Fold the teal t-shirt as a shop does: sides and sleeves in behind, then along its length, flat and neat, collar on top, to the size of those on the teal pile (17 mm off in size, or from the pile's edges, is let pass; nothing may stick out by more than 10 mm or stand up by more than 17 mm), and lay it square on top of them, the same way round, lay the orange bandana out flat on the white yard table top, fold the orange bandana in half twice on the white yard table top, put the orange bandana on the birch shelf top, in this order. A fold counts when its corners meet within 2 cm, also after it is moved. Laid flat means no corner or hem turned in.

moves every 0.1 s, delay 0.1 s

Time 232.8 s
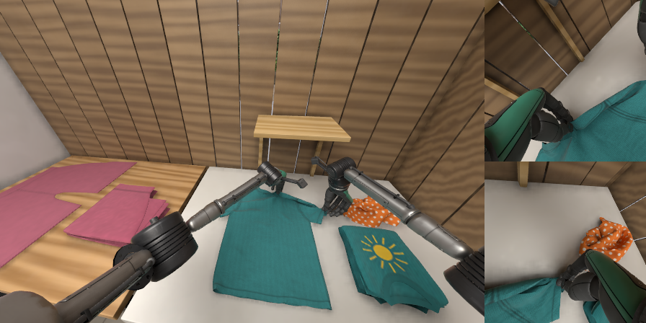C532 R581621360470594485585534541000t516551622i523548625m507554627r487546622l473549609e591563272 L537615381507599514457516411000t515461625i521447626m507449626r487453622l472451609e461570294

L504503515506503497500e504489505
L503506514506504497500e506491504
L503508514506504497500e509490502
L502509513505503497500e513490500
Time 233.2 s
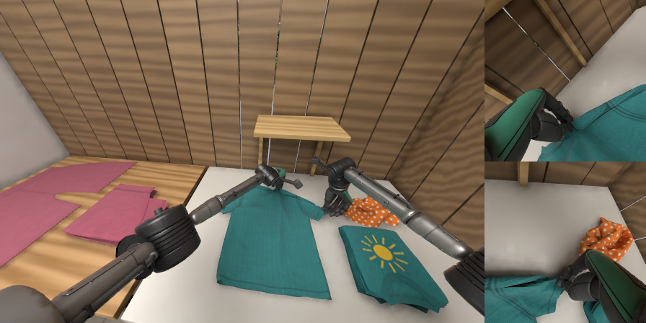C532 R581621359470594485585534541000t516551622i523548625m507554627r487546622l473549609e591563272 L539616388512597522453525415000t515461625i521447626m507449626r487453622l472451609e463565296

L502508510504502497500e514492499
L501505507504502498500e511494499
L500503504e506497499
hold
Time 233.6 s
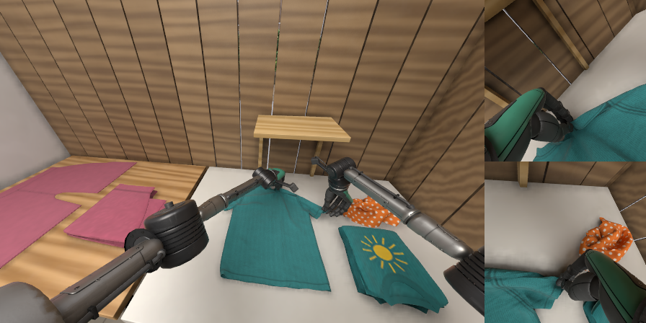C532 R581621360470594485585534541000t516551622i523548625m507554627r487546622l473549609e591563272 L540620392516595527451532419000t515461625i521447626m507449626r487453622l472451609e468562296

hold
hold
hold
Rt503524486i496483491m498488493r500503500l499503501 Lt505465481i498518491m498509495r500497500l500498501
R500499500501500499500t501504496i498497497m497500498r500508500l498508501 Lt502485492i500503497m497497498r500492500l499490501
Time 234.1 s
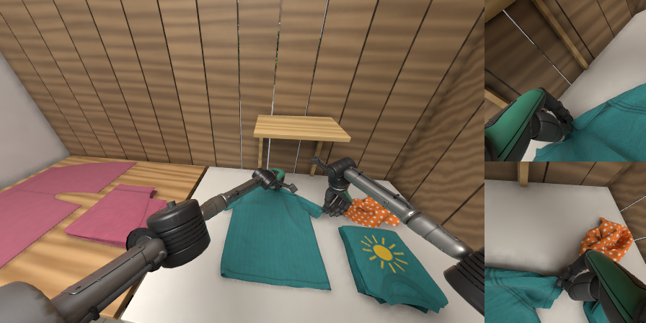C532 R581621360470594485585534541000t516551622i523548625m507554627r487547622l473549609e591563272 L540620393516595528451532419000t515461625i521447626m507449626r487453622l472451609e469562295

R500499500501500498500t500482502i499514501m498509499r499517500l499518501 L500499501t500508499i499488499m499488499r499482500l499483501
R500499500501500497500t501476503i499518501m499512499r500517500l500515500 L500498501t499516500i498485500m499484500r500481500l500483500
Rt502471505i500516502m500513499 L500497501t500520501i498484500m499484500e499495502
R501499501501500498500t502481503i499512501m500507499r501507500l501506499 L500497501t500512500i499491500m499491500r501493500l501493499e498495503
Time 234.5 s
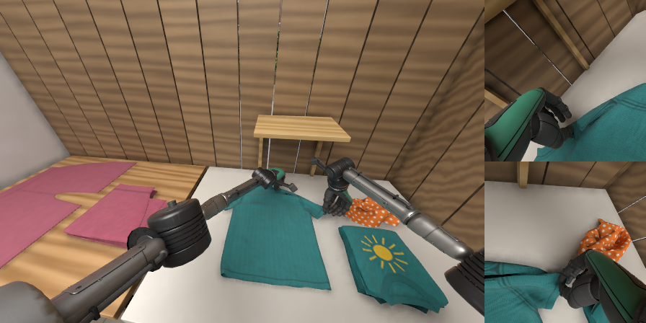C532 R581621360472595486586531542011t514535623i522560625m504564626r487564622l472565610e592563272 L540620393516595528451532419019t515469624i522435625m505435625r487435622l471434610e469561295

R502498501501500498500t500494501m500502500 L500495501t500504500i499498500m499497500l501496499e499494503
R504496501501500498500t500501500 L500493502t500499500i500501500m500501500
R505493501501500498500 L500489502
R505493500502499498500m500499500 L500487502
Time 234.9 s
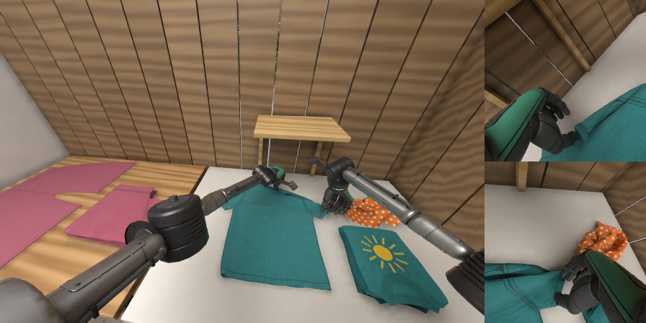C532 R582620360475596487586528542028t515525625i521567625m504568626r488568622l472570609e592563272 L540618394516595528451532419031t515476624i521430625m504430625r488430622l472429609e469559296

R503491499502497496500 L500484501499500500500
R502490498503493495500 L499485499498500501500e490491507
R500487497504490494500 L495485495497500502500
R499486495505487494500 L491486492496500502500
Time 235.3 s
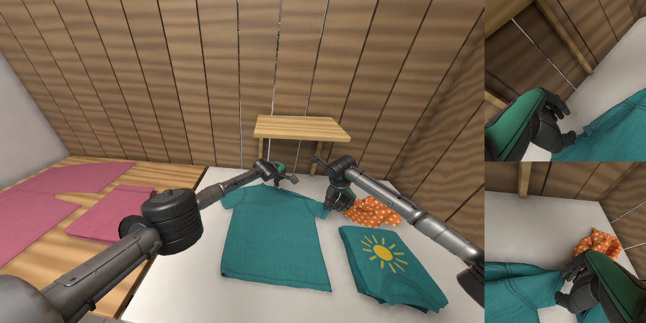C532 R584616360481598489585522548027t515526625i521567625m504568625r488568622l472570609e594562271 L539612394515595526451531418030t515476624i521431625m504431625r488430622l472429609e466557298

R497483493505486493500 L489485489495500502500
R497482492505487493500 L487485487495500502500
R498483492505489494500 L486486486496500502500
R499485492504490495500 L486488487497500502500
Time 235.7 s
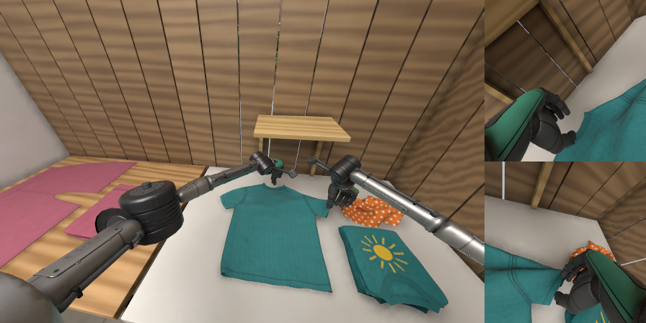C532 R583610358492600494576510564027t515526625i521567626m504568625r488568622l472570609e601561266 L535606389513597521450524417030t515476624i521431625m504431625r488430622l472429609e456555302

R499488493502492496500 L489491489498500502500
R499491495502495497500e508494495 L493494492498500501500
R499495498501497499500 L496497495
hold
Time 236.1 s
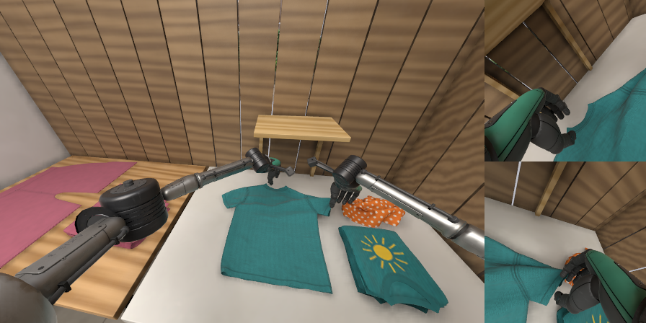C532 R583605355498600498570503572027t515526625i521567626m504567625r488568622l472570609e605559262 L531603385511598518450521416030t515476624i521431625m504431625r488430622l472429609e447554303

hold
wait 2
Ri500511500
Ri500516502
Ri500516501 L500500500
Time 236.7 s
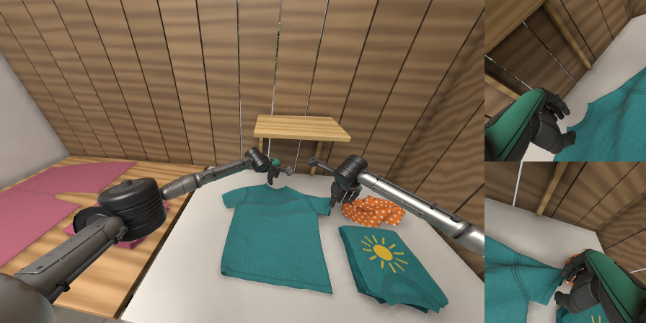C532 R583605355498600497569504572028t515526625i521570626m504567625r488568622l472570609e606559262 L531602385511598518450521416030t515476624i521431625m504431625r488430622l472429609e446554303

Ri500517500
Ri500514498
hold
Ri500504499
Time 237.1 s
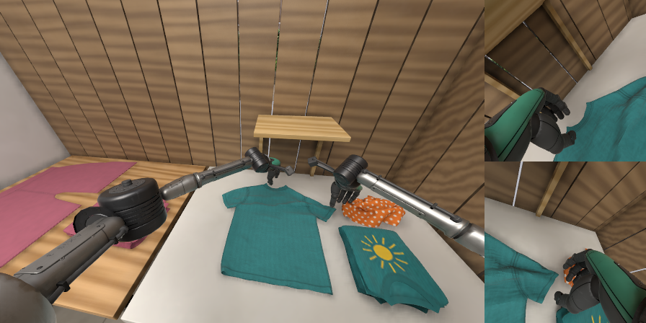C532 R583605355498600497569504572039t515526625i521592626m504567625r488568622l472570609e606559262 L531603385511598518450521416030t515476624i521431625m504431625r488430622l472429609e446554303

hold
hold
R498499497500498500500t500505500i500494500m500495500r500494500l500495500 L497500496500502500500t500496500i500504500m500504500r500505500l500505500
R496499493501496500500i500488500 L493500491500503501500
R495498489501492500500t500505500i500488500m500495500r500494500l500495500 L489500486500505501500t500496500i500504500m500504500r500506500l500505500
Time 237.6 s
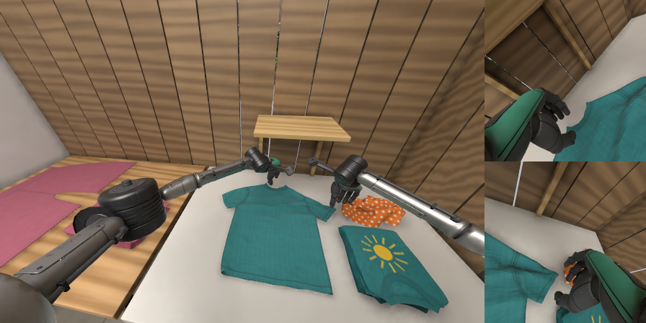C532 R583605355498600497569504573039t515527625i521595625m504566626r488567622l472569609e606559262 L530603384511598518449521416028t515475624i521431625m504431625r488431622l472429609e446554303

R493498486501489500500t500504500i500488500m500496500l500497500 L486499481500506500500t500497500i500504500m500504500r500505500l500505500e473499499
R491498483501487500500i500488500m500498500 L483499476499508500500t500497500i500504500m500504500
R489498479501485501500i500488500 L480499472499510501500t500497500i500504500m500504500
R488498477502482501500i500488500 L478501469499511501500t500497500
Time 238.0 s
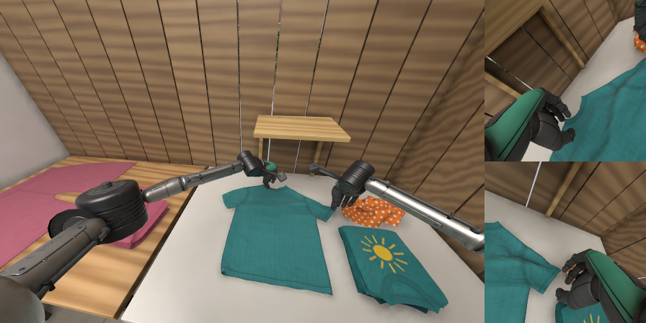C532 R580605350498600499558502581022t515532625i521579625m504561626r488561622l472563609e610558256 L525603377512598517442521421018t515470624i521437625m504437625r488438622l472436609e435555302

R487498475502481501500i500488500 L477501467499511501500t500497499m500501500
R486498475502480501500t500502499i500496500 L477501465498512501500t501490497i500506498m500502499
R486499474502480501500t500507498i500500499m500498499 L478501465498513501500t500501500i500501500m500499500
R486499475502480500500t499500500i500497500m499500500 L478501466499512501500t500496499i500503499m500501500
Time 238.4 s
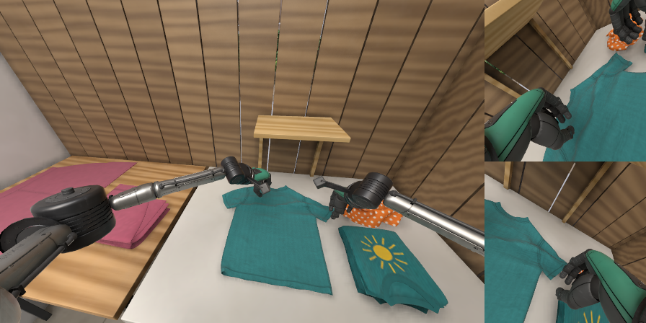C532 R575604341498600501535500594014t515533624i521565626m504561626r488561622l472563609e617557247 L516603364512598514431519431010t515465623i521441625m504440625r488439622l472437609e420555298

R486500474502480500500t499500500i500498500m500499500 L479502466499512501500t501491497i500504498m500503499e469493487
R486500475502480501500t500504499i500495500m500499500 L480502465498512501500t501487496i500506498
R485501473501481501500t500498500m500501500 L480502465498512500500t499505503i500496502m500499501
R484502473502481501500i500497500m500501500 L480504464499512501500t499507503i500496502m500498501
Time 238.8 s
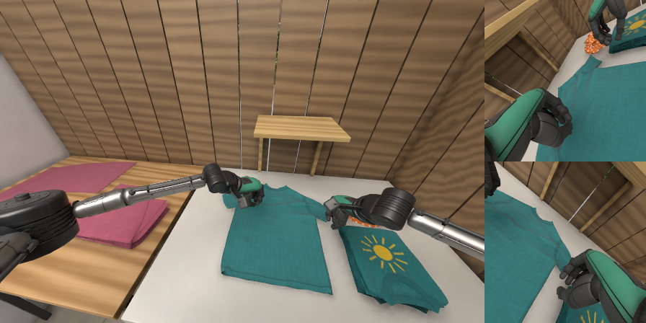C532 R569604330497600503507497600010t515536624i521563625m504559625r488561622l472563609e622553237 L508604350513598512420517443000t516457621i521445623m504442624r488439622l472437609e407553292

R483504471502480501500 L479506463499513501500t499509503i500496501m500498501
R483506471502480501500 L479507462499513501500
R483508471502480500500 L480507462498512501500
R483510471502481500500 L481509463498512501500
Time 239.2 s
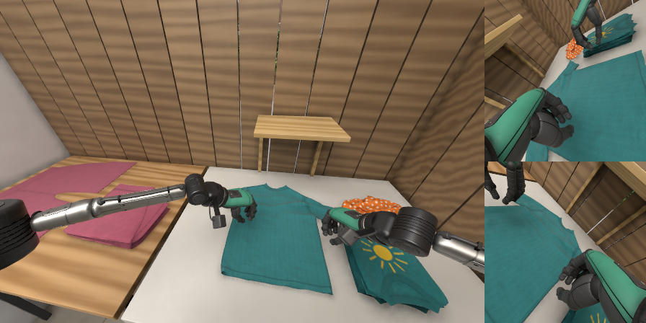C532 R562606319496600505480494598012t515534624i521560625m504560625r488561622l472563609e625549229 L500606336514599509411516457010t515465624i521441625m504440625r488439622l472437609e396551284

R484511472501481501500 L483510465499512501500
R486511475501480501500 L485511468499512501500
R488512478502480501500 L488512471499512501500
R491512482502481500500 L491512477499512501500e493496493
